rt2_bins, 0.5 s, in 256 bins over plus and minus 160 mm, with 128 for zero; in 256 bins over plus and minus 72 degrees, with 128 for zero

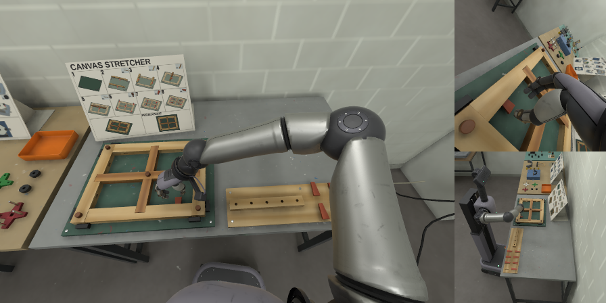R 327 194 70, 1 0 -100, -22 98 0, 32, tips 12 17 105, 20 61 106, 5 62 105, -8 34 55. Base. Head 7 53. Camera 124 8 581, 59 7 -80, 12 -99 0

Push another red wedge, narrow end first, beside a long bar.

0 162 71 127 128 128 97 153 128 128 128 128 128 128 128 128 128 128 128 128 128 128 128 128 128
